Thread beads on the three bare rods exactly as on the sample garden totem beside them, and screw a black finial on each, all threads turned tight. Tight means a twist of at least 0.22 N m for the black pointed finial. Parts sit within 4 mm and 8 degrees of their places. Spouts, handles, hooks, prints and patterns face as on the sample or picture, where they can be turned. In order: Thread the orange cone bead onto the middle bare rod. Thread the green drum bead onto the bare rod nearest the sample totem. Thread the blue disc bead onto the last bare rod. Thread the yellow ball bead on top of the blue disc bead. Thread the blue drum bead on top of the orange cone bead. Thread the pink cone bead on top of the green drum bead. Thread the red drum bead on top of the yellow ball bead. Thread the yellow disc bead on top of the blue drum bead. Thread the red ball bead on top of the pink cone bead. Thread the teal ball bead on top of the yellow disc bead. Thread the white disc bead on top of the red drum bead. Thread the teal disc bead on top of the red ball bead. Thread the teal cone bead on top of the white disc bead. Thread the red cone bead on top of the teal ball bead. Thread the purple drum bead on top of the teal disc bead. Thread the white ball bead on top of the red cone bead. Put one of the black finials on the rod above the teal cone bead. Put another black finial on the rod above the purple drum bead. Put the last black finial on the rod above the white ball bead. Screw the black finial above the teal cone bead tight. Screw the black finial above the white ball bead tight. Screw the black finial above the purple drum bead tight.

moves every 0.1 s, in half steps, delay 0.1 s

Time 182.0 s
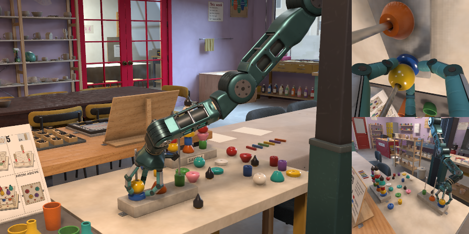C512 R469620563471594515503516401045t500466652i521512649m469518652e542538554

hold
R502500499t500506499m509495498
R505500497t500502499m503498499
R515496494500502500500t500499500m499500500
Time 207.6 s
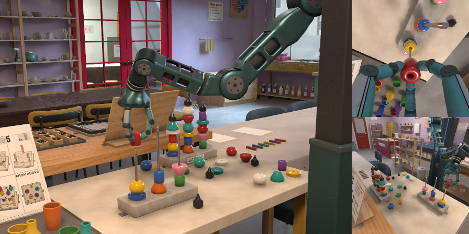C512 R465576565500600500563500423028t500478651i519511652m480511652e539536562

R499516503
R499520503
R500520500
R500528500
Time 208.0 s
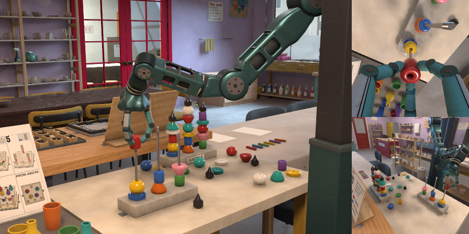C512 R465580565500600500563500422028t500478651i519511652m480511652e539537562

R500540500
R500556500
R500568500
R500574500
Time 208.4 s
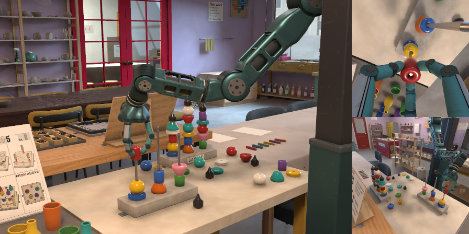C512 R465590565501600500563500422028t500478651i519511652m480511652e540538562

R503572501
R503558501
R500542500
R500522500
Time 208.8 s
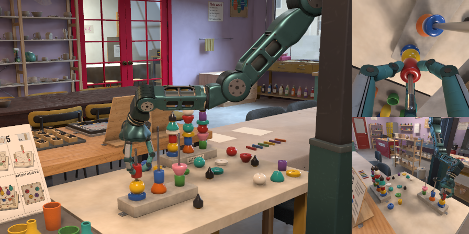C512 R465604565501600500563499422028t500478651i519511652m480511652e541538562

Ri464481473m537478470
Ri464481473m537478469
Ri464481473m537478469
Rt500521489i472485482m530482479
R500498500t500508497i489494495m511493495
R500494500t500499500i500500501m500500501
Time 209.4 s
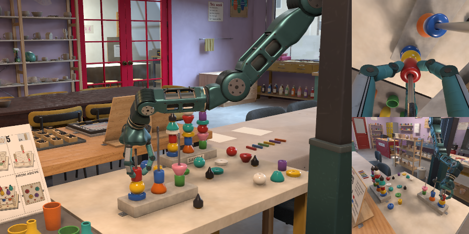C512 R465606565500600500563500422028t500478651i519511652m480511652e540538562

R500480500501498497500t500499500i501500500m499500500
R504460500t500499500i501501500m499501500
R512434505501500495500t500498499i501501499m499501499
R525416511502502492500t500494500i505503499m495503499
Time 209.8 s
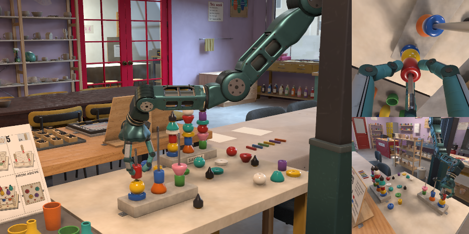C512 R465601565501600500564499423033t500476652i521512653m478513653e541538562

R542412525501504490500t500487500i510506500m490506499
R559422538500508488500t500482501i514508501m486508500
R574440550501510490500t500481500i516509500m485509500
R584458558500512491500t500482500i517510500m485509500
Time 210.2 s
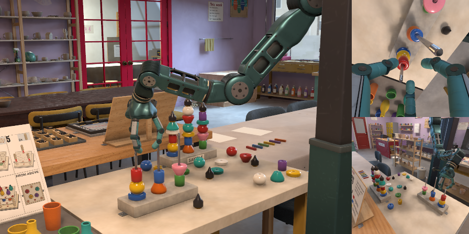C512 R473584570507600501561496421055t500463652i530517652m469518652e544541564

R589478562500514493500t500484500i517510500m485509500
R590490564500516493500
R591500566500516493500
R591508566501516495500
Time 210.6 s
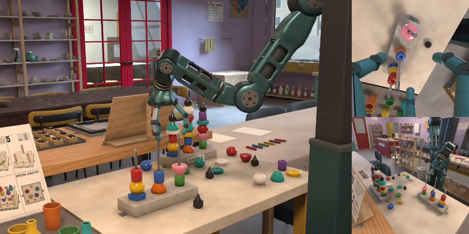C512 R492578583512599500553494415096t500443652i549528653m451528653e554548570

R591514563501516497500
R590516561501518497500
R592516560500520496500
R591520559501522497500
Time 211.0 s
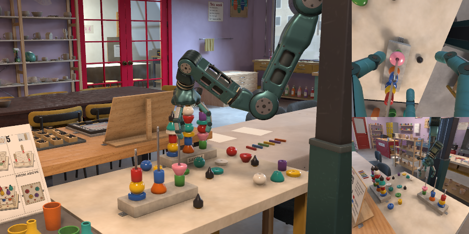C512 R511580597513599498542493409101t500441652i551529653m449529652e568555575

R591522554502522499500
R592524551502524499500
R593526550501526497500
R594528548500526500500
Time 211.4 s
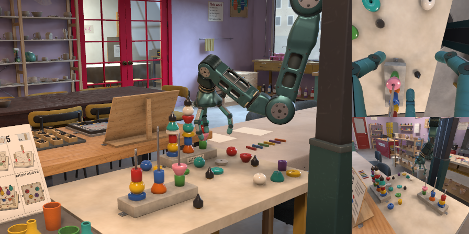C512 R531584609513599496526493404101t500441652i551529653m449529652e582559576

R593530546500528500500
R592532544502530499500
R591534542503530501500
R593536541503532501500
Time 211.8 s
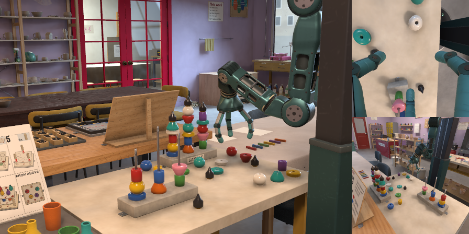C512 R551591619512599493505492400101t500441652i551529653m449529652e595560573

R594536539503532501500
R593538537504534500500
R592540535504534500500
R592542535503534501500
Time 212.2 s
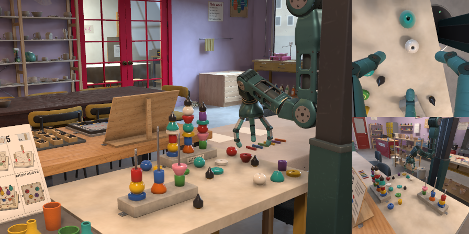C512 R571599627509599491481493402101t500441652i551529653m449529652e602560566

R590544536504534502500
R590544536505536501500
R590546536506536499500
R588548537507534500500
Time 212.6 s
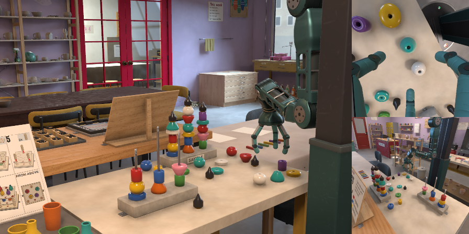C512 R590608635504600491456494410101t500441652i551529653m449529652e601559562

R585552536508534502500
R579554533510532501500
R560550524509524500500
R538542515509516500500
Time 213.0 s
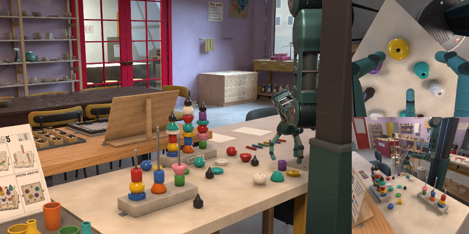C512 R609619642501600495435497424101t500441652i551529653m449529652e598560565

R518524508
R505508504504502500500
hold
hold
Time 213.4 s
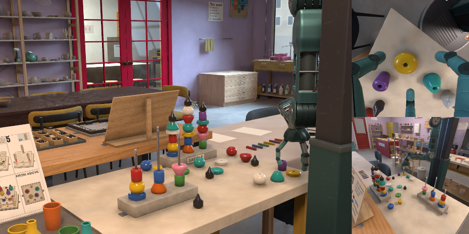C512 R614625645500600500430500429101t500441652i551529653m449529652e597560567

R501522497t500504500i498499500m502499500
R501544495t500509500i493496500m507496500
R501548495t500512500i490494500m510494500
R502538499t500511500i490494500m510494500
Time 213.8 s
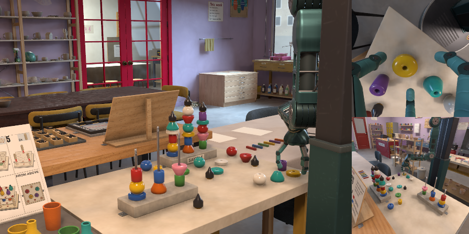C512 R614629644500600500430500429096t500445652i549528653m451528652e597560566

R500524500t500511500i490494500m510494500
R500512500t500511500i490494500m510494500
R500504500t500511500i489494500m510494500
Rt500511500i489494500m510494500
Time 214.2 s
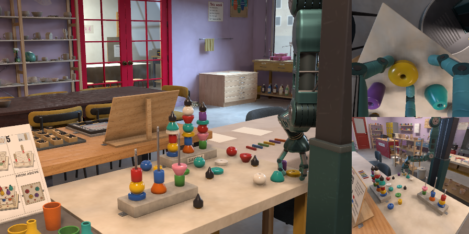C512 R614635644500600500430500429069t500459652i538522653m463521652e597560568

R500500500t500498500i489494500m499500500
R498494501t500504499i498499499m507496498
R491476496499494498500t500511496i491495496m515491495
R479456491499486498500t500519494i485491492m523487492
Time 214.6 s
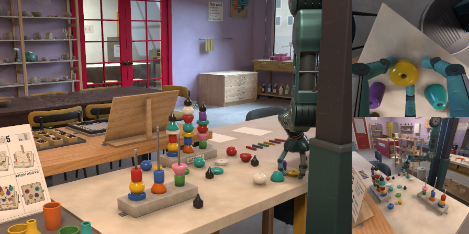C512 R614634644500600500430500429058t500461653i527516653m464520653e597560567

R459438484500478500500t500520493i484491492m523487491
R440426479500474500500t500521494i488493495m524486491
R426428475500472500500i494496498
R419436475498472501500t500520494m525485491
